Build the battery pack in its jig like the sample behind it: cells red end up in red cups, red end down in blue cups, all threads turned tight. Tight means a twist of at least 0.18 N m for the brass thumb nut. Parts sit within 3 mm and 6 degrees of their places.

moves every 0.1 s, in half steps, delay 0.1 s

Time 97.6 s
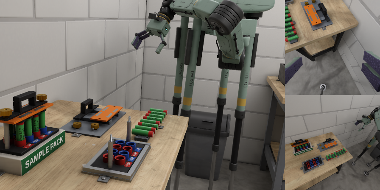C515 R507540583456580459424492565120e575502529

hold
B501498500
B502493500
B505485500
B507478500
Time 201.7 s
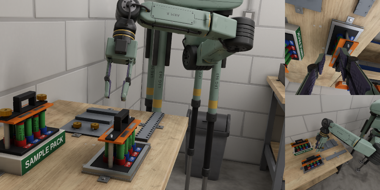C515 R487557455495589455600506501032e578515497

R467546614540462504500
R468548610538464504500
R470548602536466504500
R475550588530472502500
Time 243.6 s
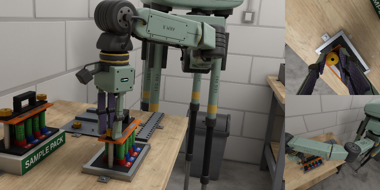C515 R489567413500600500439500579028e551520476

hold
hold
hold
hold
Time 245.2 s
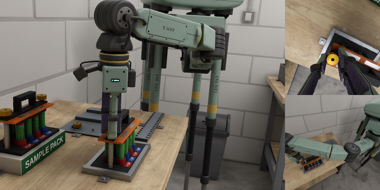C515 R489567413500600500481500598024e551521476

hold
R500500500500506500500
R500500500500514500500
R500500500500514500500
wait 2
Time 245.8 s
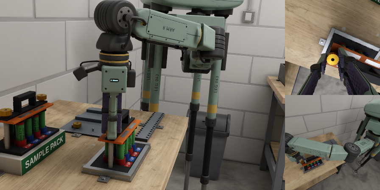C515 R489567413500600500487500599024e551521476

R500500500500502500510
R500500500500502500508
hold
hold
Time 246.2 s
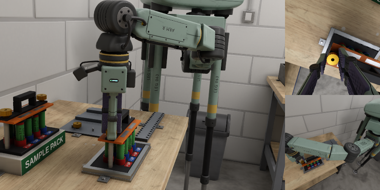C515 R489567413500600501488499599030e551521476

R500498500
R500486500
R500468502
R498448506498494500500
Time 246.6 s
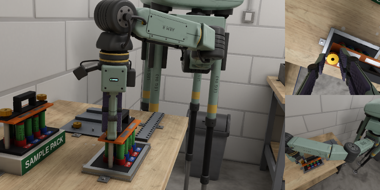C515 R489566413500600501488499599032e551521476

R495440512500488500500
R486454527500472500500
R476480543500454500500
R470506562500434500500
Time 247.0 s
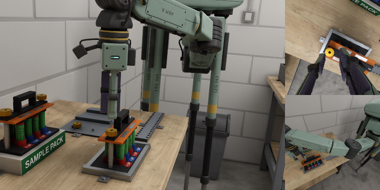C515 R487555416500600500477500597032e549515478

R461522580500416500500
R455532589500404500500
R453532593502402500500
R454532597502398502500
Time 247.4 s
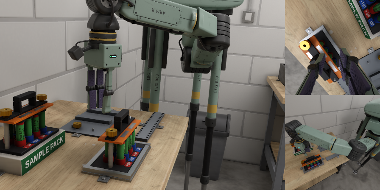C515 R479558432500600499427501568032e555513478

R454532597500396502500
R452534599502394500500
R452534597502396500500
R451536595500398500500e476506499
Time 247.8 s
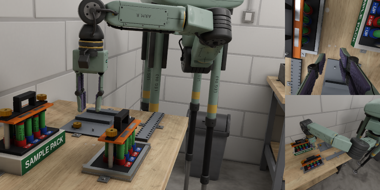C515 R469565453500600499400500497032e555509480

R455536591500404502500e471544484
R464540572502422502500e475554481
R473542556502438502500e477532491
R482536533500462500500e484516497
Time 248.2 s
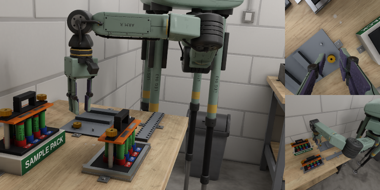C515 R459574472500600499425500434032e549515478

R491532519500478500500
R496522506
R500512502
R500504500
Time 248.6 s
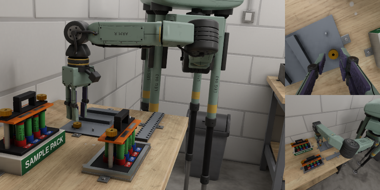C515 R457581477500600499439500421032e547517477

hold
hold
hold
R498502500
R498504500500498500500
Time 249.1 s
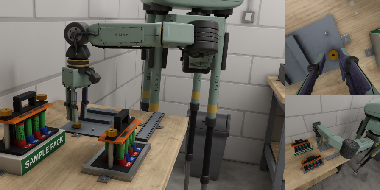C515 R457581477500600500439500421032e547518477

R498510498
R498516498
R498522500
R500522500
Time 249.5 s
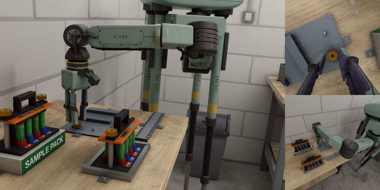C515 R456583477500600500440500420032e546519477

R500516500
R500510500
R500504500
hold
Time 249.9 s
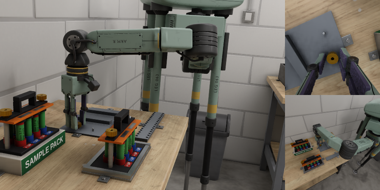C515 R456587477500600500440500420032e546520476

hold
R500500500502500500487
hold
hold
hold
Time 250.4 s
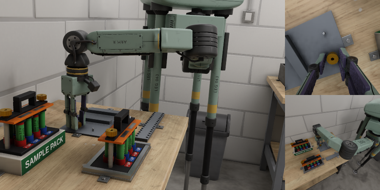C515 R456587477500600500440501420027e546521476

hold
hold
R500500500500500500492
hold
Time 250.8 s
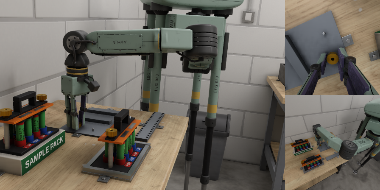C515 R456587477500600500440501420024e546521476

R500490500
R500470500
R502440498
R508416496500496500500
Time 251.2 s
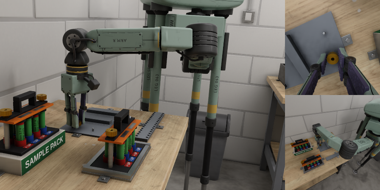C515 R456584477500600500440501420024e546519477

R523414485500492500500
R544428469500486500500
R569448450500476500500
R587466439500470500500
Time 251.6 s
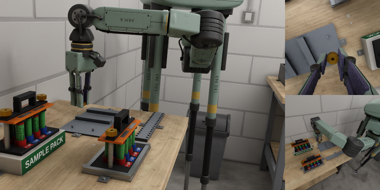C515 R461567473500600500445500417024e551511479

R598474432500468500500
R600480432500468498500
R596486432500468498500e571498510
R588496437500470498500
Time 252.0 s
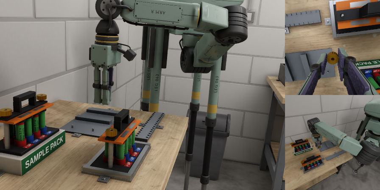C515 R482561459500600500466500406024e569507481

R567508452500476498500
R544516469500484498500
R523518485
R508514494500498500500
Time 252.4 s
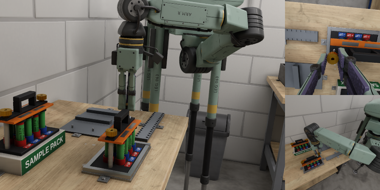C515 R497562448500600500483500401024e580508482

hold
R498502500
hold
hold
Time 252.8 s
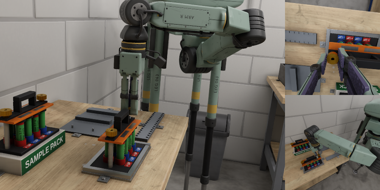C515 R498564448500600500484500401024e581509482

R500502502
R500506502
R500508500
R500510500
R500508500
